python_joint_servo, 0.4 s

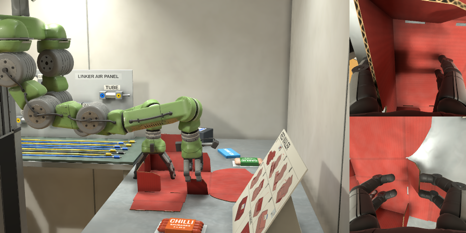R joints 2 32 39 30 155 120 -126, 667 -148 74, 9 27 -96, -4 -96 -27, 46, tips 18 -32 131, 18 30 130, -18 29 128, -18 -31 131. L joints -19 -2 52 59 126 139 -36, 503 50 13, 2 0 -100, 100 -2 2, 126, tips 18 74 147, 18 -72 147, -18 -73 147, -18 74 147. Torso joints 679. Base. Camera 702 -1568 531, -7 98 -17, 100 7 -1
right.servo_j([0.028, 0.567, 0.686, 0.528, 2.706, 2.088, -2.207])
right.gripper.move(0.046)
right.move_thumb(0.018, -0.032, 0.131)
right.move_index(0.018, 0.030, 0.130)
right.move_middle(-0.018, 0.029, 0.128)
right.move_ring(-0.018, -0.031, 0.131)
left.servo_j([-0.334, -0.034, 0.905, 1.036, 2.206, 2.431, -0.622])
left.gripper.move(0.126)
left.move_thumb(0.018, 0.074, 0.147)
left.move_index(0.018, -0.072, 0.147)
left.move_middle(-0.018, -0.073, 0.147)
left.move_ring(-0.018, 0.074, 0.147)
torso.move(0.679)
base.move(0.000, 0.000, 0.000)

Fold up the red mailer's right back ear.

right.servo_j([-0.070, 0.595, 0.663, 0.537, 2.682, 2.063, -2.099])
right.gripper.move(0.047)
right.move_index(0.018, 0.031, 0.131)
right.move_middle(-0.018, 0.024, 0.131)
left.servo_j([-0.329, -0.008, 0.867, 0.997, 2.229, 2.423, -0.622])
left.gripper.move(0.115)
left.move_thumb(0.018, 0.066, 0.150)
left.move_index(0.018, -0.069, 0.149)
left.move_middle(-0.018, -0.071, 0.148)
left.move_ring(-0.018, 0.068, 0.149)
torso.move(0.678)
base.move(0.000, 0.000, 0.001)
